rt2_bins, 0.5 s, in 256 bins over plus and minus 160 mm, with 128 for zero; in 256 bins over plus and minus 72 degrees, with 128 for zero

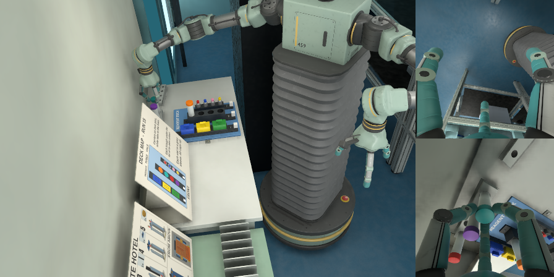R 461 -617 119, 0 0 -100, -71 71 0, 31, tips 0 -24 148, 20 12 147, -20 12 147. L 455 381 272, 0 0 -100, 0 -100 0, 142, tips 0 82 147, 71 -41 147, -71 -41 147. Base. Camera 1297 593 1136, -51 -53 -67, -65 75 -11

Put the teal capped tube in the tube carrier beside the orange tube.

0 128 128 138 128 128 128 230 128 135 125 121 124 125 136 123 124 128 128 128 128 128 128 0 128 128 128 128 128 128 128 128 128 128 128 128
